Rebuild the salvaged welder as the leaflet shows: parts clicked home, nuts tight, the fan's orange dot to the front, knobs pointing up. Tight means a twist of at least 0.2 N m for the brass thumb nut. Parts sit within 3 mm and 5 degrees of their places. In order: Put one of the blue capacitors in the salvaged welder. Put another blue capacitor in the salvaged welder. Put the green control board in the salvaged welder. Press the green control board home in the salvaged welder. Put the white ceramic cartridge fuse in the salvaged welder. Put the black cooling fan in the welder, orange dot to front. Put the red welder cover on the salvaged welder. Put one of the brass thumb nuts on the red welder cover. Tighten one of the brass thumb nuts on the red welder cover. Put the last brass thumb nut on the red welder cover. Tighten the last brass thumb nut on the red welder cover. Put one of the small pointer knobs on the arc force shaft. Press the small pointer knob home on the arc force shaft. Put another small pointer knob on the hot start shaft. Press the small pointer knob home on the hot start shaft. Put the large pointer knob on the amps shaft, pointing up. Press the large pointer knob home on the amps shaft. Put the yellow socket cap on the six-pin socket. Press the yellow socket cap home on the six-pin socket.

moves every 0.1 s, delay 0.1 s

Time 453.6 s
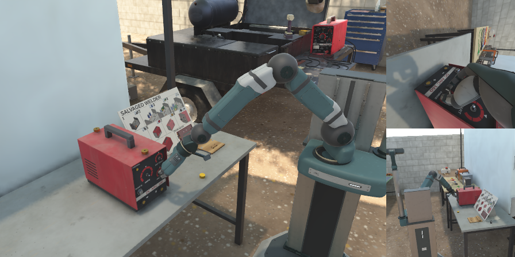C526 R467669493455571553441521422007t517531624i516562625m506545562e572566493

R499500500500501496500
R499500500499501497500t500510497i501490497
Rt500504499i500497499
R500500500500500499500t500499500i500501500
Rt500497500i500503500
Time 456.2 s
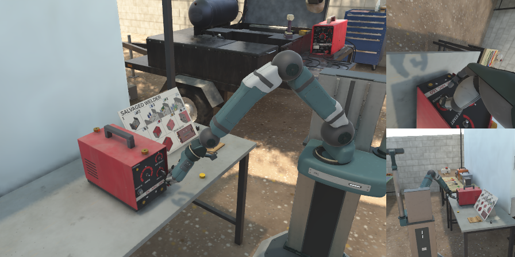C526 R473669489437556554464541416019t515523624i515571625m506544574e576563491

R505502499510490503500
R504501499510490503500
R504501499510490503500
R504501499510490503500
R504501499509491503500
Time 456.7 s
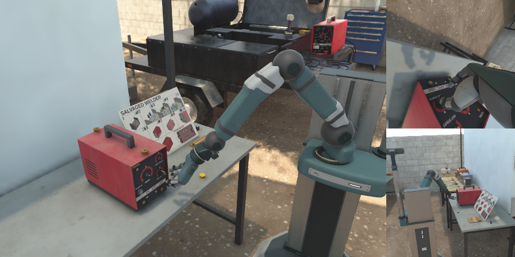C526 R475669488425543550477554419019t515523624i515571625m506544574e576562490

R504501499509492503500
R504501499508493503500
R503501499506494502500
R501500500504497501500
R500500500
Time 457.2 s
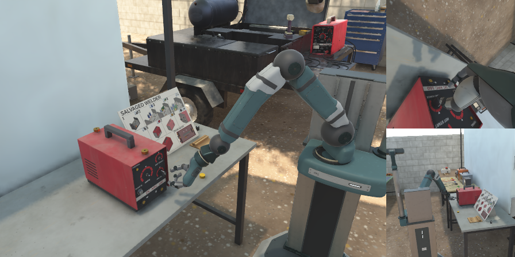C526 R476669487417533545484564425019t515523624i515571625m506544574e577562490

hold
R500500500500500500500
Ri500501500
Rt515505501i500508501m500500505
Rt540525492i500532497m498511532
Rt550546477i504557484m496554551
Rt536560461i508559474m498598529
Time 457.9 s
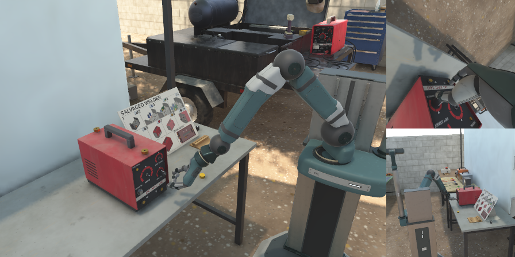C526 R476669487416532545484565425019t543535622i515591625m505546594e577562490

Rt502561454i509537478m500598495
Rt487541469i508517486
Rt491518486i504503497m501514490
Rt496502500i499493507m500494505
Rt498485510i492462525m499456520
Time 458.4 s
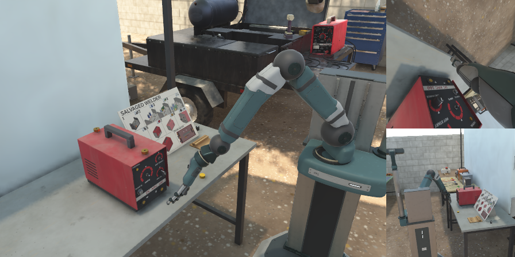C526 R476669487417532545484565425027t559602575i526640601m504648607e577562490

Rt488471514i491430526m500413502
Rt476459508i495424516m502408466
Rt469457496i499444501m503440454
Rt477469493i501472496m502480467
Rt485481494i500490498
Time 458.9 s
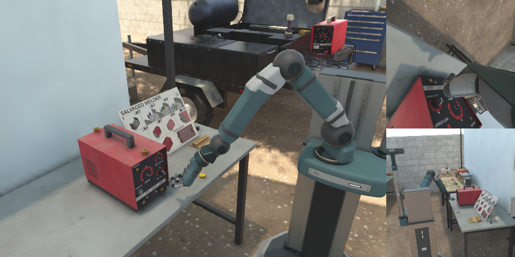C526 R476669487417532545484565425000t532557585i517555626m506545584e577562490

Ri500496499m500499494
Ri501496499m500500495
R500500501i500498499
R499500502t499499499
R497500503500501500500
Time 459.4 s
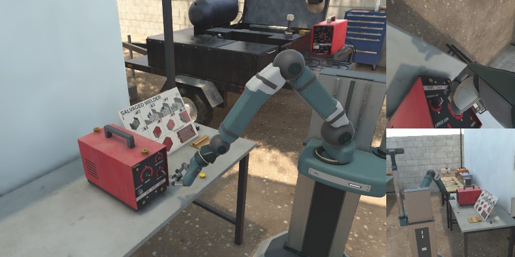C526 R476669487417532545484565425000t522544581i517547624m506544575e577562490

R495500504
R495500504500501500500i500502501
R495500504t500501500i500502501
R496500504500501500500
R496500504
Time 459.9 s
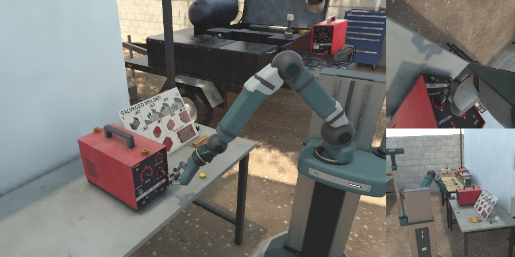C526 R474669489417532546483565426000t521544580i518547624m506544575e576563491

R496500503
R495500503500501500500
R495500503
R495500504
R495499504
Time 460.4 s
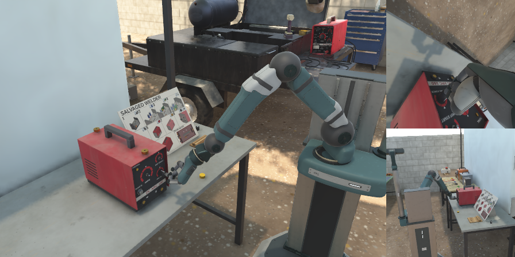C526 R472670491418532547482565426000t521544580i518547624m506544575e574564491

R493499505500501500500
R492500506i499500500
R490500507500501501500
R489500508500501501500
R486500510500502501500
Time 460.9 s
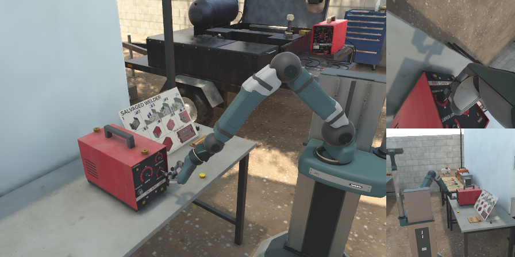C526 R471670491418532548482565426000t521544580i517548624m506544575e574564491

R484500511
R498501501499500500500 B500500500
R498501501
R497501502500500500500
hold
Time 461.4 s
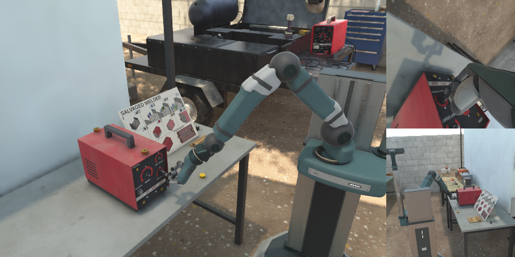C526 R471670491418533548482564425000t521544580i517548625m506544575e574564491

hold
R497500502
R499499501
R502499499499500501500
R506499496
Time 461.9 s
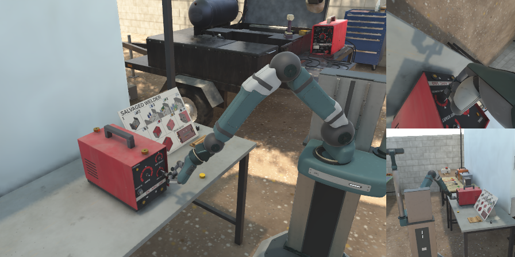C526 R471670491418533548482564426000t521544580i517548625m506544575e574564491

R511500492500498500500
R514500489
R517500487500497500500
R514499489
R508500494
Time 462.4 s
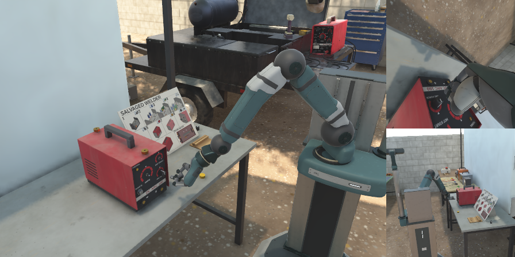C526 R478669486417532545484564425000t521544580i517548625m506544575e577562490

hold
R500500500500500500500
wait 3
Rt500500508i499508502
Rt498492529i498527504
Rt496468543i497546502
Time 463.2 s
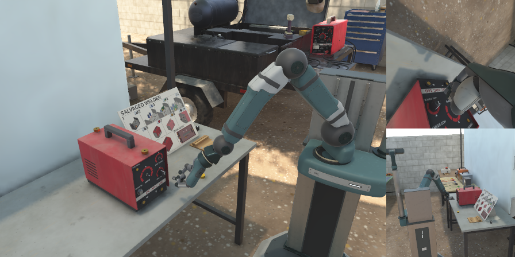C526 R479669485416532544485564424000t521544581i517548625m506544575e578561489

Rt495449534i499550497
Rt496453515i500536495
Rt498470500
hold
hold
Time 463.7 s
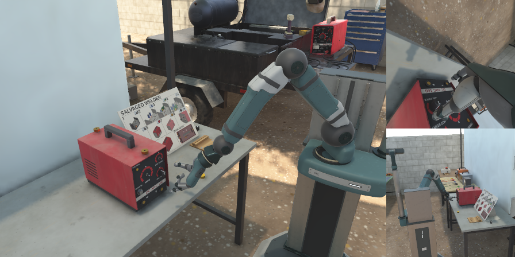C526 R479669485416532544485564424065t516493624i515603625m506544575e578561489

hold
R510499500496503500500t500512501i500494501
R520499501491507500500t500517501i500489501
R529499502487510501500i500487501
R533499502485512501500t500512500i500487500
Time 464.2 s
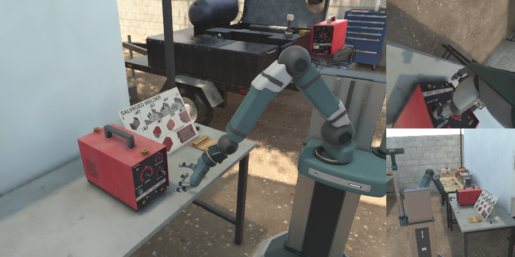C526 R485669486419536547479557421054t516501624i515597625m506544575e580559489

R535499502484512500500t500514500i500487500
R535499502484512500500t500514500i500487500
R533499502485512500500t500506500i500488500
R528499503486510500500t500503500i500495500
R523499502489508500500t500501500i500496500
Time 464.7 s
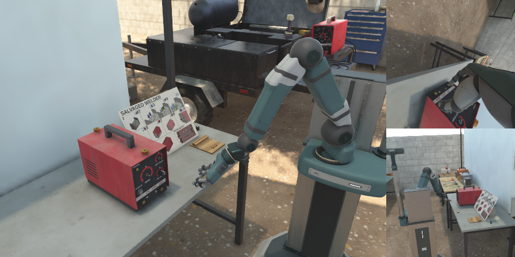C526 R503669487430550551461533414029t516517624i515577625m506544575e590553490

R517500502492506500500t500502500
R510500501495504500500t499500500
Rt500506499i500493499m500500498
Rt500503500i500497500m500500499
Rt501509499i501492499m500500498
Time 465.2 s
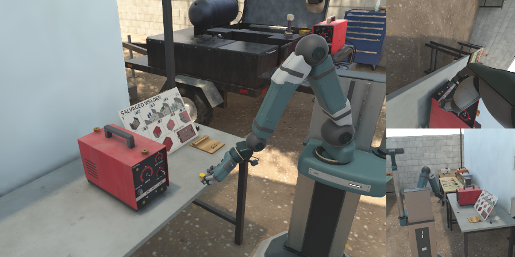C526 R510669487434555551454523414023t515520624i515572625m506543574e594551491

Rt500498501i500503501m500500501
Rt500497500
B497500497
B486500491
Rt500499500 B472500481
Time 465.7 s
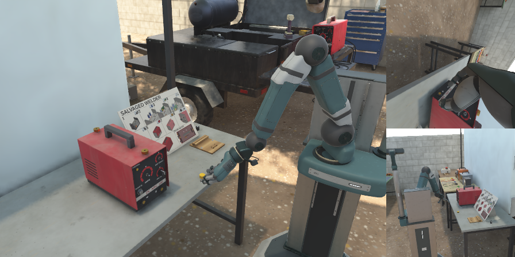C526 R510669489434555551454524415024t515520624i515574626m506543574e594551492

B458501472
R501499502 B447502464
B441502460
B439502459
B441502460
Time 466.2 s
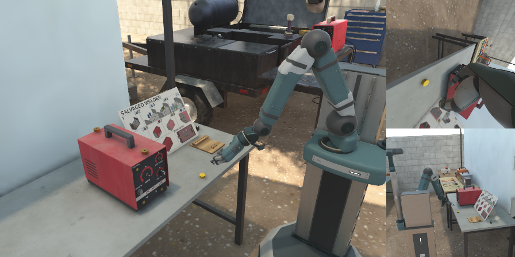C526 R524669525441555559444524421025t515519624i515574626m506543574e606551515

B447502464
B457501472
B470501481
B486500490
R499501498
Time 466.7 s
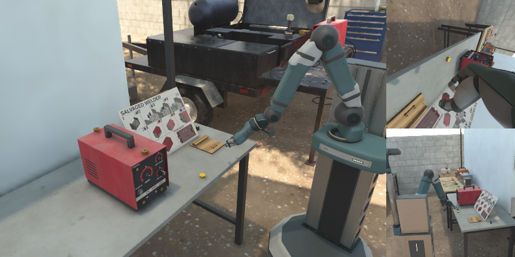C526 R540669555447555564436523427025t515519624i515574626m506543574e622551539

hold
hold
hold
hold
R499500500
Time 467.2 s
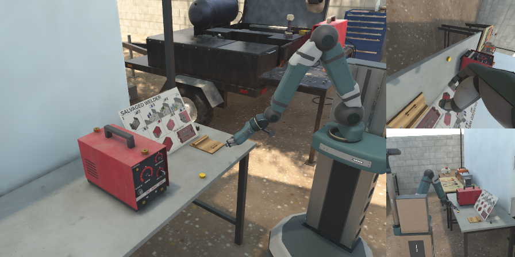C526 R540669555447555565436524427025t515519624i515574626m506543574e623551540

hold
hold
hold
R497501507496505500500
R495501516491511501500
R492502522487515502500
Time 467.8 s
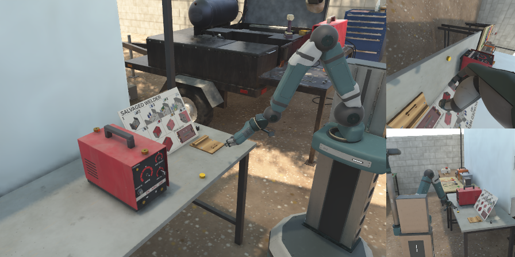C526 R540669557449556565434522429025t515519624i515574626m506543574e622551540

R491503526485518502500
R491503528484519502500
R491502529484519503500
R491502529484519504500
R491503529484519504500
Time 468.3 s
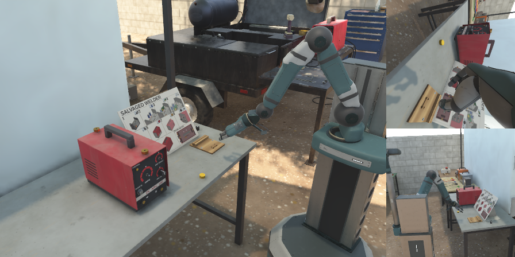C526 R536671570466572560414502450025t515519624i515574626m506543574e619553545

R492503529484519504500
R492503530484519505500
R491503530485518506500
R491503530485518506500
R492503530485518506500
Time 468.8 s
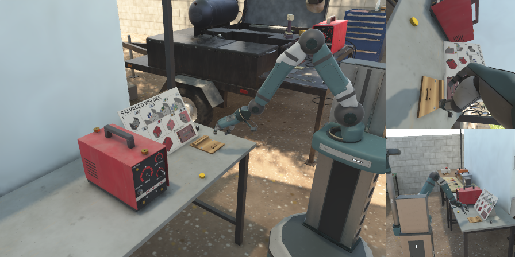C526 R531674584478586546403484484025t515519624i515574626m506543574e615557552

R493503531485518506500
R493504531485518506500
R493504531485518507500
R493504530485518507500
R493504531485518508500
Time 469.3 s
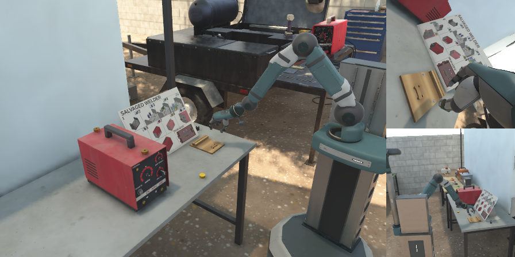C526 R527676599481594527406474523025t515519624i515574626m506543574e612561560

R493504531485518508500
R494505531485518508500
R494504531486518509500
R494504531486518509500
R493505531486517509500
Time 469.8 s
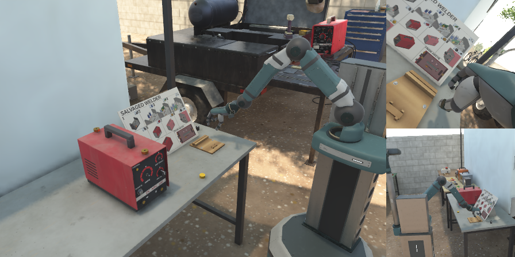C526 R522678615472596507424473559025t515519624i515574626m506543574e609567568

R494505531486517509500
R494505531486517510500
R494505531486518510500
R494505531486517510500
R495505531487517510500
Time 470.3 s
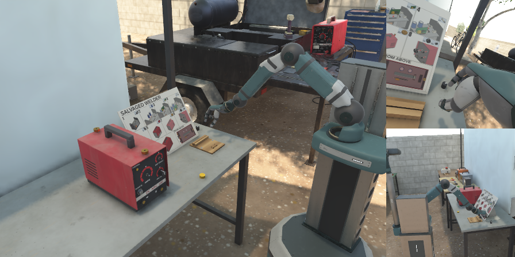C526 R518681630456590493452483586025t515519624i515574626m506543574e606575575

R495505528488516510500
R496505525489514509500
R496504521491511507500
R497503516493508505500
R499501509496505503500
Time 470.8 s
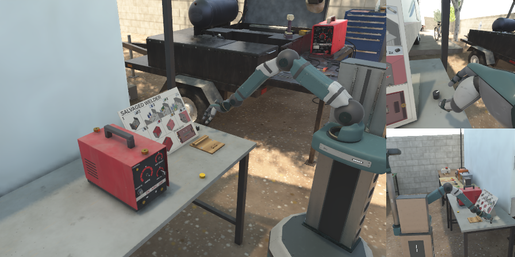C526 R514683643440579489478497598025t515519624i515574626m506543574e604583582

R501500504
hold
hold
R495507499501499500500
R489514498
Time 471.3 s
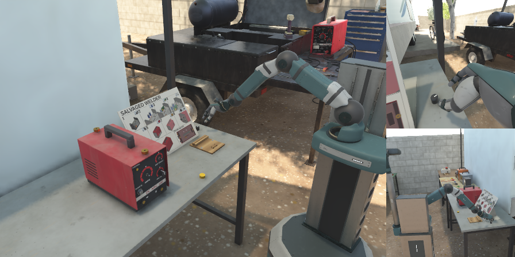C526 R514683646437577489483500598025t515519624i515574626m506543574e604584583

R486517497500498500500
R487516497
R488514497501498501500
R488514498
R490512498500499500500
